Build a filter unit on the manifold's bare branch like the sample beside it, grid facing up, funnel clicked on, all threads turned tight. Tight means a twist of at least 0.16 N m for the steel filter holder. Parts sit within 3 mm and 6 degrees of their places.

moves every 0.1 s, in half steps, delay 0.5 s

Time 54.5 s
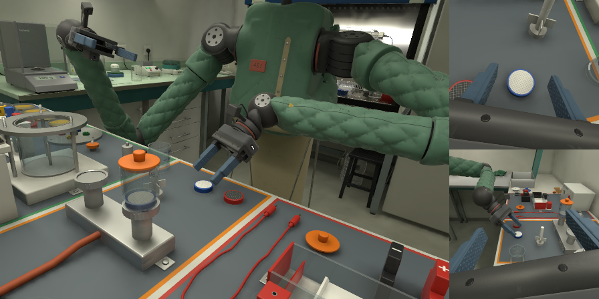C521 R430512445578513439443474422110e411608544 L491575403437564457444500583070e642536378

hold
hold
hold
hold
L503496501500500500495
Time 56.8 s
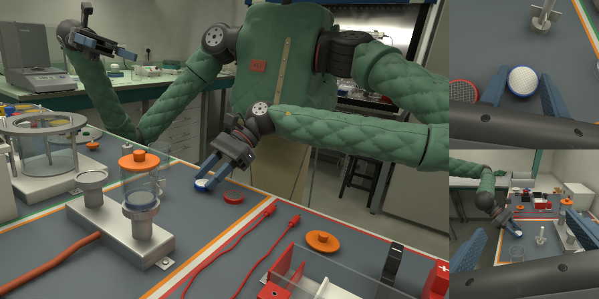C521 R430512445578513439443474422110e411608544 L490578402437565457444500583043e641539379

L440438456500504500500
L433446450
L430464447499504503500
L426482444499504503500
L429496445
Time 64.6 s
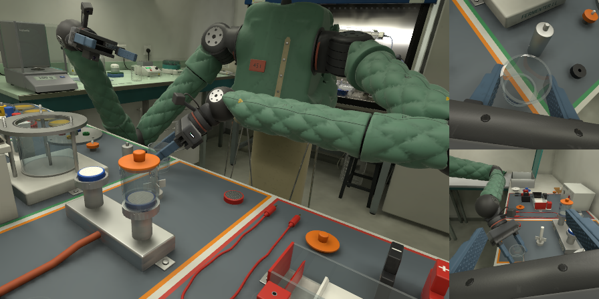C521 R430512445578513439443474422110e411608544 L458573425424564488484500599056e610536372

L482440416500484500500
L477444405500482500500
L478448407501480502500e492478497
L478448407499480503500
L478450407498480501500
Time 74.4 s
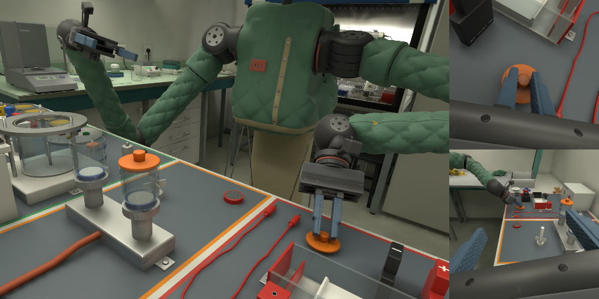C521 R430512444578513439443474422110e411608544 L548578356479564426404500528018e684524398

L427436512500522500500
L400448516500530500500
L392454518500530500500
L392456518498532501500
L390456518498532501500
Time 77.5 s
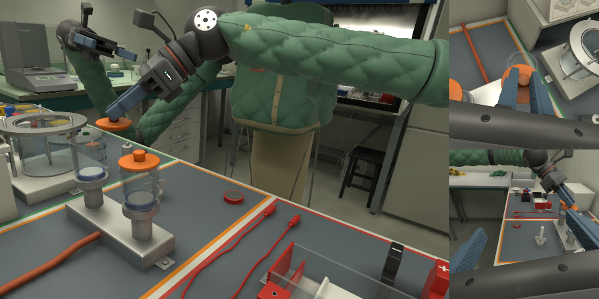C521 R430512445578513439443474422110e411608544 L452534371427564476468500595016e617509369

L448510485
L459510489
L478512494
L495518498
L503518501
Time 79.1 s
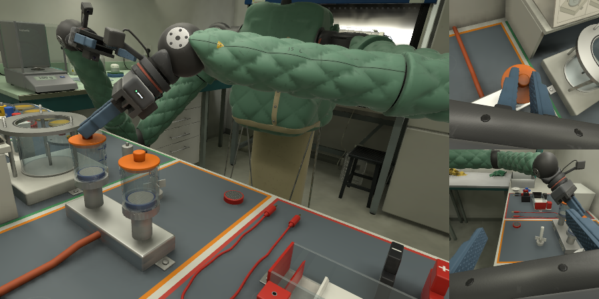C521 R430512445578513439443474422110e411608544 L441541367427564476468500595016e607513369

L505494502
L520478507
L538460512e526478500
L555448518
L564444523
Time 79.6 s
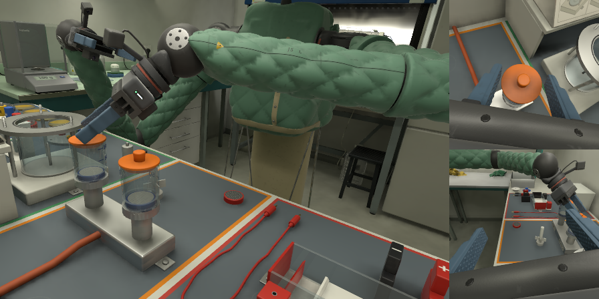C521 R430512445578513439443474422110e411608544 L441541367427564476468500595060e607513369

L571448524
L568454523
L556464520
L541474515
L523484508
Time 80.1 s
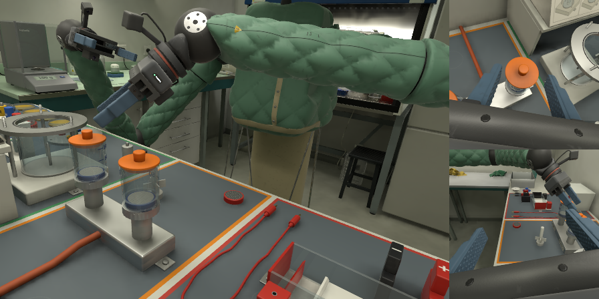C521 R430512445578513439443474422110e411608544 L450533370427564475468500595060e613509369

hold
hold
hold
hold
hold
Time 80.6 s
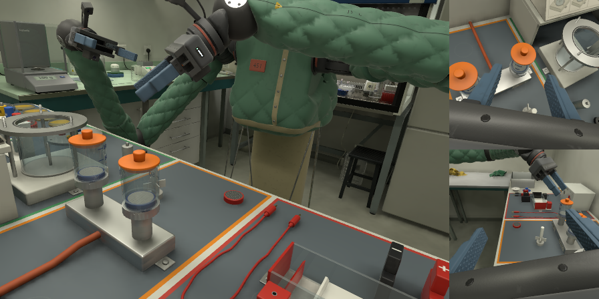C521 R430512445578513439443474422110e411608544 L464524375427564475468500595060e627504371

hold
hold
hold
hold
hold
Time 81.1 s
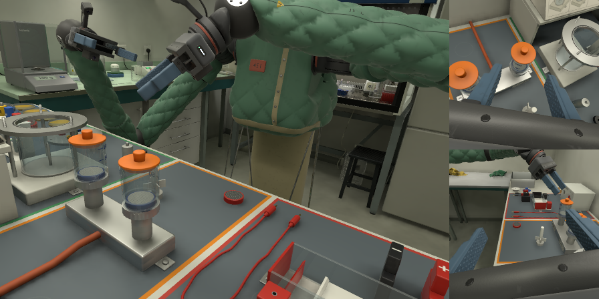C521 R430512445578513439443474422110e411608544 L464524375427564476468500595060e628503371

hold
hold
hold
hold
hold
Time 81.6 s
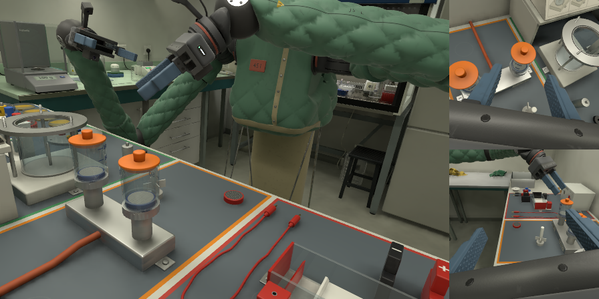C521 R430512445578513439443474422110e411608544 L464524375427564476468500595060e628503371

done
